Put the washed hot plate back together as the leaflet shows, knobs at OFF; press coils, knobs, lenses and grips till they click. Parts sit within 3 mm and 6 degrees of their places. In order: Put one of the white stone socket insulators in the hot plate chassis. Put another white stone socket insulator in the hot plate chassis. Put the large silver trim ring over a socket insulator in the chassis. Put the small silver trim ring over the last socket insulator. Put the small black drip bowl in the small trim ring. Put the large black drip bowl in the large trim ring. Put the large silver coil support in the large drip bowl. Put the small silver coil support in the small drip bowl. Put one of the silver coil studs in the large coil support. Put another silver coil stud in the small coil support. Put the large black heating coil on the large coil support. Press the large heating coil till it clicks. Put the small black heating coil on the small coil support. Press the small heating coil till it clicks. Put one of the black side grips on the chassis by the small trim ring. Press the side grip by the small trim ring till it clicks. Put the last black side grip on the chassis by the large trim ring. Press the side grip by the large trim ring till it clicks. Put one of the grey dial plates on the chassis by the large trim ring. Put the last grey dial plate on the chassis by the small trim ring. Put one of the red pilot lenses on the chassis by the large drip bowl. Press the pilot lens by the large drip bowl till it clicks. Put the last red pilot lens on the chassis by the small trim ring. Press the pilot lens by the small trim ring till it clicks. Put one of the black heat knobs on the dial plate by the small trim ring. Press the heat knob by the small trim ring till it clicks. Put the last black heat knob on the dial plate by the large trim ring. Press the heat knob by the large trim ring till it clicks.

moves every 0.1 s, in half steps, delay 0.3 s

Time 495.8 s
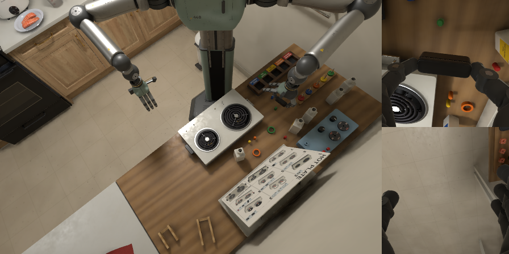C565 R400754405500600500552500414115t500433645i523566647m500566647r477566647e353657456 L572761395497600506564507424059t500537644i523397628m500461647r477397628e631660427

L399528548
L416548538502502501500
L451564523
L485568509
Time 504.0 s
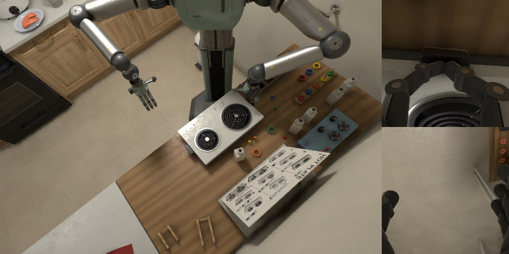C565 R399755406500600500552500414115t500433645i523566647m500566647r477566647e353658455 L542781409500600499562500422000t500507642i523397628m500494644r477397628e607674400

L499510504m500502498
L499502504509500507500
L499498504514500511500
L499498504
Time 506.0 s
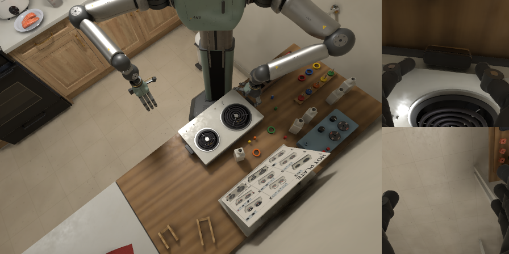C565 R400754405500600500552500414115t500433645i523566647m500566647r477566647e353658456 L542780410495600506562508422073t500547645i523397628m500456647r477397628e611673403

L502502501
L500510503
L500518503500502500500
L500520503
L502520501
L502512501
hold
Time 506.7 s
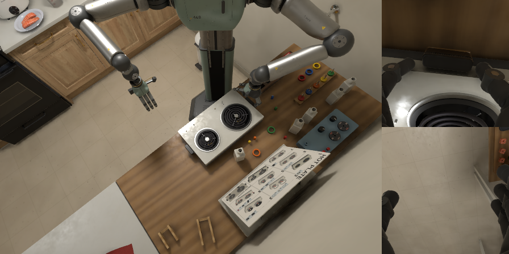C565 R400754405500600500552500414115t500433645i523566647m500566647r477566647e353658456 L542782410495600506562508422073t500546645i523397628m500456647r477397628e610674403

hold
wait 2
Lt500492500m500510500
hold
Lt500493500
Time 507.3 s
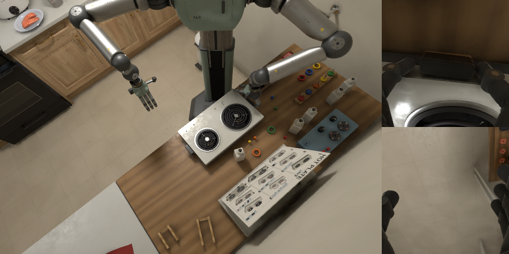C565 R399754405500600500552500414115t500433645i523566647m500566647r477566647e353658456 L542785410495600506561508421073t500546645i523397628m500456647r477397628e610676403

Lt500494500
Lt500491499m500506499
Lt500488499m500509499
Lt500486498m500512498
Lt500484498m500513498
Lt500483497m500515498
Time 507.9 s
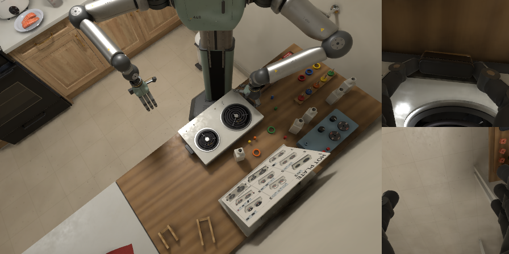C565 R400754405500600500552500414115t500433645i523566647m500566647r477566647e353658456 L542785409495600506561508421059t500539645i523397628m500463647r477397628e610676403

Lt500482497
hold
hold
L498496506e497494495
L498494506
L498494506
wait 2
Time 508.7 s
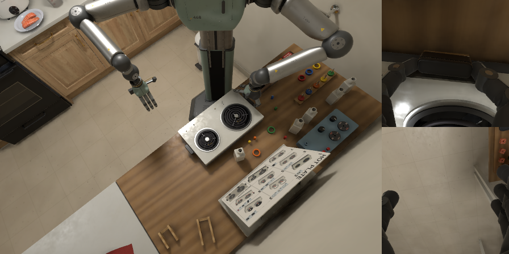C565 R400754405500600500552500414115t500433645i523566647m500566647r477566647e353658456 L542785409495600506561507421059t500538645i523397628m500462647r477397628e610675402

Lt500514500m500492500
Lt500521499m500487500
Lt500524497m500485499
Lt500510498m500495499
Lt500496500m500503500
Lt500489501m500506500
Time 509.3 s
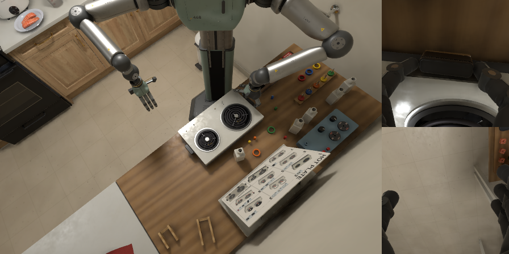C565 R400754405500600500552500414115t500433645i523566647m500566647r477566647e353658456 L542784410495600506561508421079t500551645i523397628m500454648r477397628e610675402

Lt500490501
hold
hold
L502460501t500498500
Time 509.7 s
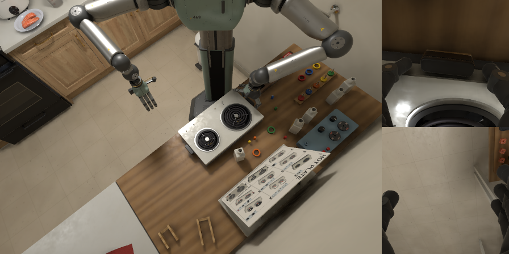C565 R399754405500600500552500414115t500433645i523566647m500566647r477566647e353658456 L542784410495600506561508421079t500551645i523397628m500454647r477397628e610675402

L502428501
L502444501
L500482503
hold
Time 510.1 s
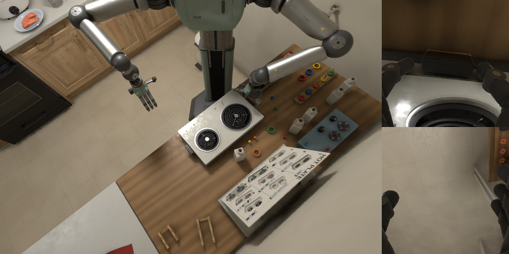C565 R399754405500600500552500414115t500433645i523566647m500566647r477566647e353658456 L542778409495600506561508421074t500547645i523397628m500455647r477397628e611671403

hold
hold
hold
Lt500495500i500510508m500506500r500510508
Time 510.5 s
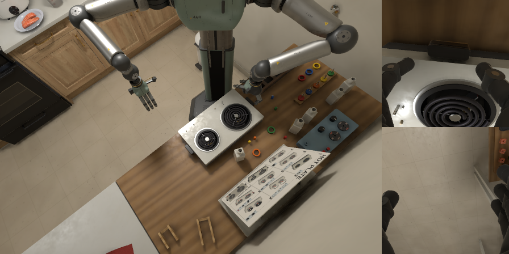C565 R399754405500600500552500414115t500433645i523566647m500566647r477566647e353658456 L542774410495600506561508421074t500546645i523397628m500455647r477397628e612670403

Li500513511r500513511
Li500514510r500514510
Li500514509r500514509
Li500512508r500512508
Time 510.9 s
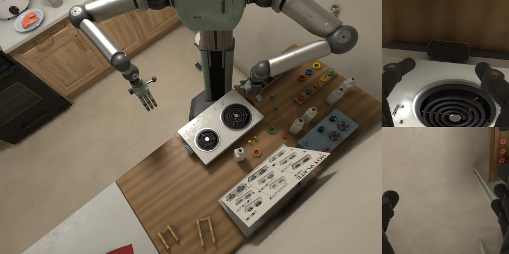C565 R400754405500600500552500414115t500433645i523566647m500566647r477566647e353658456 L542774410495600506561508421069t500545645i523401632m500458647r477401632e612670403

Lt500499500i500503502r500503502
Li500499500r500499500
Li500501500r500501500
Li500503501r500503501
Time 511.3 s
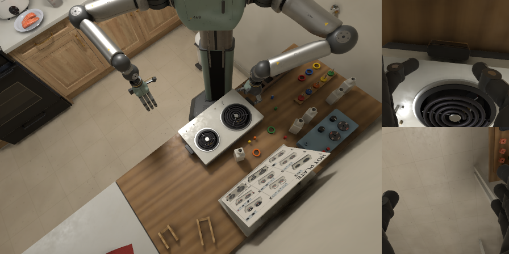C565 R399754405500600500552500414115t500433645i523566647m500566647r477566647e353658456 L542774410495600506561508421063t500542645i523419645m500461647r477419645e612670403

Li500505502r500505502
Li500507503r500507503
Li500508503r500508503
L504492501500496500500i500507502r500507502
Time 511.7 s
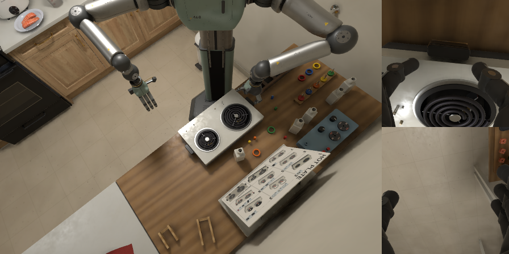C565 R399754405500600500552500414115t500433645i523566647m500566647r477566647e353658456 L542774410495600506561508421063t500542645i523421646m500461647r477421646e612670403

L519458492500484500500i500505501r500505501
L538428481501468498500i500505501r500505501
L568442465502454497500t500499500i500506501r500506501e554454555
L597472451501442496500i500506501r500506501
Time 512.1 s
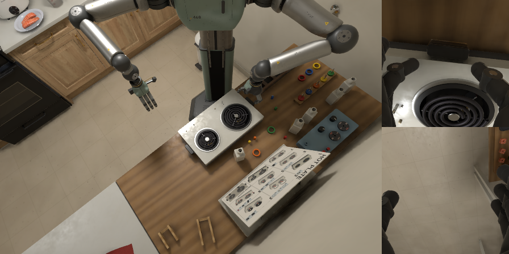C565 R399755405500600500552500414115t500433645i523566647m500566647r477566647e353658456 L543770409495600506565508425062t500541645i523430649m500461647r477430649e614668404

L609490446501438496500t500499500i500506501r500506501
L610492444502440494500i500506501r500506501
L611490440502438494500t500501500i500506500r500506500
L607490442501438496500i500505500r500505500
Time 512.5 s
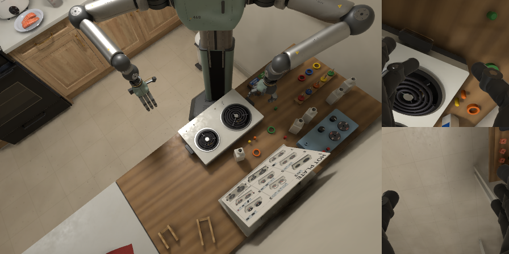C565 R399754405500600500552500414115t500433645i523566647m500566647r477566647e353658456 L558763400495600505587507451062t500541645i523436650m500461647r477436650e624661415

L607490442499438494500i500505500r500505500
L605490445499440494500i500505500r500505500
L606490443499440494500i500505500r500505500
L606490443498438496500i500505499r500505499
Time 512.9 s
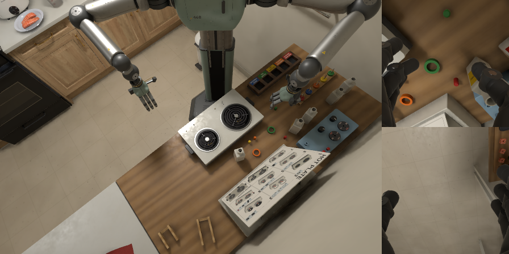C565 R400754405500600500552500414115t500433645i523566647m500566647r477566647e353658456 L585761385497600505600503501063t500541645i523444650m500461647r477444650e633660431

L606490443498438496500i500504499r500504499e499492492
L606490443499440494500i500504499r500504499e492490481
L603490441498440496500i500505499r500505499
L604490442498438496500i500505499r500505499
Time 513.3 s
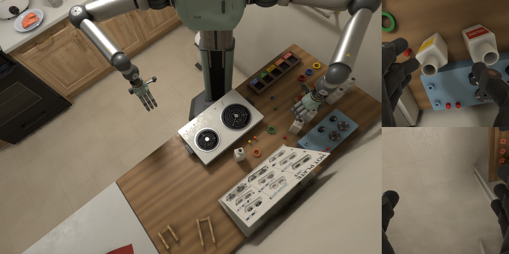C565 R400754405500600500552500414115t500433645i523566647m500566647r477566647e353657456 L609759372498600503589500546063t500542645i523451649m500461647r477451649e634659433

L604492442498438496500i500505499r500505499
L602504445498440496500i500505499r500505499
L577540457498444496500i500504498r500504498
L549578473498450496500i500503499r500503499
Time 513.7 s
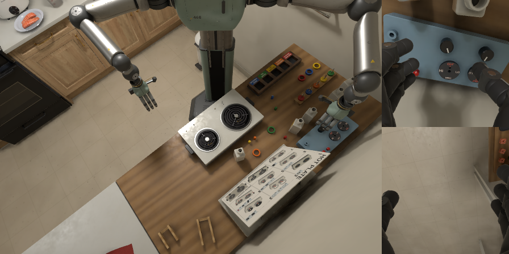C565 R400754405500600500552500414115t500433645i523566647m500566647r477566647e353658456 L631758359499600502559499581063t500542645i523456648m500461647r477456648e630659426

L524590489498470496500
L507578498
L500542503498500499500
L496514505
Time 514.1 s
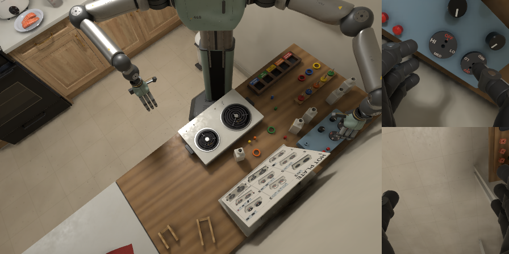C565 R400754405500600500552500414115t500433645i523566647m500566647r477566647e353658456 L643769352500600502529498596063t500542645i523460647m500461647r477460647e624664416

hold
hold
L500498503
hold
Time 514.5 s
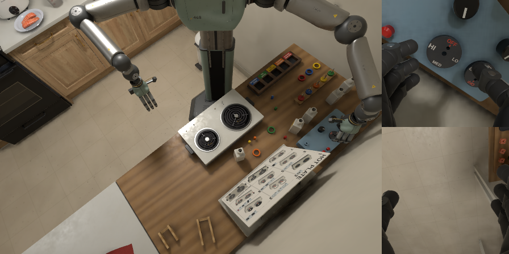C565 R400754405500600500552500414115t500433645i523566647m500566647r477566647e353658456 L644777352500600501528499596063t500542645i523460647m500461647r477460647e621669413

L500508500500498500500
L501522498
L500532497498496499500
L500532497
L500528500
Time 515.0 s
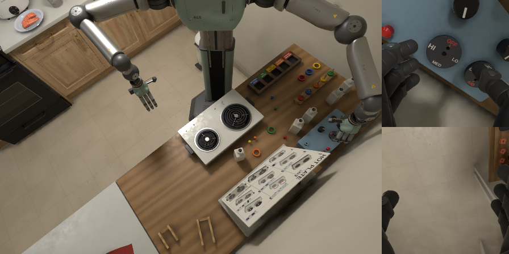C565 R400754405500600500552500414115t500433645i523566647m500566647r477566647e353658456 L644779351500600501527499596063t500542645i523460647m500461647r477460647e620671412

L500522503
L499514502
hold
Lm500499500
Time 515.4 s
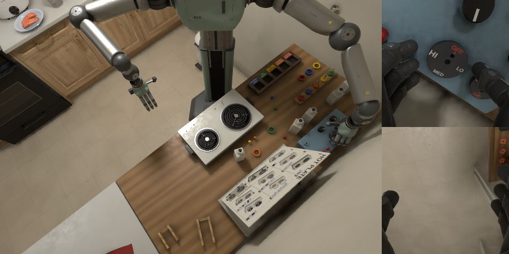C565 R400754405500600500552500414115t500433645i523566647m500566647r477566647e353658456 L644785351500600501526499597063t500542645i523461647m500461647r477461647e617675410

Li500499500m500498500
Li500498500
Lt500497500i500504500m500504500r500504500
Lt500495500i500505500m500505500r500505500
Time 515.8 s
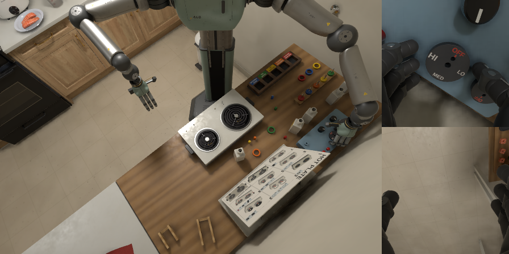C565 R400754405500600500552500414115t500433645i523566647m500566647r477566647e353658456 L644787350500600500526500597062t500542645i523461647m500461647r477461647e617676410

Lt500495500r500505500
Lt500495500i500505500m500505500r500505500
Lt500495500i500505500m500505500r500505500
Lt500495500i500505500m500505500r500505500
